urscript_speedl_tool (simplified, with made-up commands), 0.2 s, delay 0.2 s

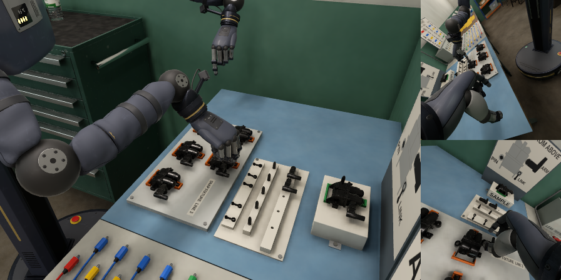R 30 497 620, 10 99 9, 88 -4 -48, 13, tips 15 29 124, 14 70 126, 6 44 74, -10 40 66, -22 39 60. L 25 431 1037, 0 100 0, 34 0 94, 45, tips 15 -6 124, 15 -88 126, 6 -44 74, -10 -40 66, -22 -39 60. Base. Camera 552, -1 59 81, 100 2 0

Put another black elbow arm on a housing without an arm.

right: speedl(in_tool([0.015, 0.249, 0.016, -0.11, -0.07, -0.02]), a=5)
right: rq_move(226)
right: set_thumb([0.000, 0.000, 0.000])
right: set_index([0.000, 0.000, 0.000])
right: set_middle([0.000, 0.000, 0.000])
right: set_ring([0.000, 0.000, 0.000])
right: set_little([0.000, 0.000, 0.000])
left: speedl(in_tool([0.000, 0.000, 0.000, 0.00, 0.00, 0.00]), a=5)
left: rq_move(135)
left: set_thumb([0.000, 0.000, 0.000])
left: set_index([0.000, 0.000, 0.000])
left: set_middle([0.000, 0.000, 0.000])
left: set_ring([0.000, 0.000, 0.000])
left: set_little([0.000, 0.000, 0.000])
set_base([0.000, 0.000, 0.00])
